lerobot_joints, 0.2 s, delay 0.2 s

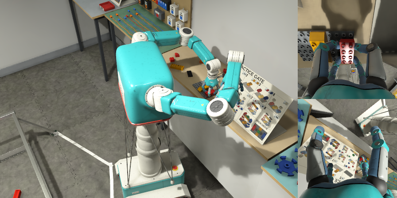R joints 94 78 -59 113 -65 105 141, 383 -292 315, -1 0 -100, -15 99 0, 126, tips 0 -73 123, 72 0 123, 0 72 123, -72 0 123. L joints 81 28 -82 90 -97 80 44, 441 48 28, 0 1 -100, 83 -56 0, 41, tips 0 26 122, 28 0 122, 0 -28 122, -27 0 122. Torso joints 409. Base. Camera -237 -1363 1375, 14 73 -67, 97 -24 -5
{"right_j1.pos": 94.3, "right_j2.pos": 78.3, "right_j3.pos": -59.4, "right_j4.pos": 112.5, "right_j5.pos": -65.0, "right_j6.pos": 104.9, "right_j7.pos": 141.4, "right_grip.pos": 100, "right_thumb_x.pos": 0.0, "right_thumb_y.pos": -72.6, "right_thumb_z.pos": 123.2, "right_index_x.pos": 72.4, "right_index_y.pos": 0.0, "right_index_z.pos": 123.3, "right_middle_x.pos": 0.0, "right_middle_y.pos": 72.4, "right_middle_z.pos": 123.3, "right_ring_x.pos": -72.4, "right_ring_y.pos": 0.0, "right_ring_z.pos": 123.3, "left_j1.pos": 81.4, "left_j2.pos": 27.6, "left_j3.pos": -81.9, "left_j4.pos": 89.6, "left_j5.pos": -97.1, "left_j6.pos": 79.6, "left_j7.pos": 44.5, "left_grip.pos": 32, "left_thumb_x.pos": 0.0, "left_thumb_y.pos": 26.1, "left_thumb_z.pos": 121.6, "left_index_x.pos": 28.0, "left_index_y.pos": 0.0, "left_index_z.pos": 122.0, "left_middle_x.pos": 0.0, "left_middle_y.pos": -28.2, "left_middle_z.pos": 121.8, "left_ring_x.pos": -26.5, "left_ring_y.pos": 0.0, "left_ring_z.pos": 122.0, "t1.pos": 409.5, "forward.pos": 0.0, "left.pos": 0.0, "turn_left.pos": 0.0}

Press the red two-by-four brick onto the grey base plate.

{"right_j1.pos": 94.2, "right_j2.pos": 78.1, "right_j3.pos": -59.5, "right_j4.pos": 112.3, "right_j5.pos": -65.1, "right_j6.pos": 104.9, "right_j7.pos": 141.2, "right_grip.pos": 100, "right_thumb_x.pos": 0.0, "right_thumb_y.pos": -72.5, "right_thumb_z.pos": 123.2, "right_index_x.pos": 72.3, "right_index_y.pos": 0.0, "right_index_z.pos": 123.3, "right_middle_x.pos": 0.0, "right_middle_y.pos": 72.3, "right_middle_z.pos": 123.3, "right_ring_x.pos": -72.3, "right_ring_y.pos": 0.0, "right_ring_z.pos": 123.3, "left_j1.pos": 80.5, "left_j2.pos": 27.2, "left_j3.pos": -82.5, "left_j4.pos": 88.8, "left_j5.pos": -97.9, "left_j6.pos": 78.7, "left_j7.pos": 44.1, "left_grip.pos": 20, "left_thumb_x.pos": 0.0, "left_thumb_y.pos": 5.0, "left_thumb_z.pos": 111.5, "left_index_x.pos": -3.9, "left_index_y.pos": 0.0, "left_index_z.pos": 104.8, "left_middle_x.pos": 0.0, "left_middle_y.pos": 3.7, "left_middle_z.pos": 104.7, "left_ring_x.pos": 5.1, "left_ring_y.pos": 0.0, "left_ring_z.pos": 104.1, "t1.pos": 409.7, "forward.pos": 0.0, "left.pos": 0.0, "turn_left.pos": 0.0}
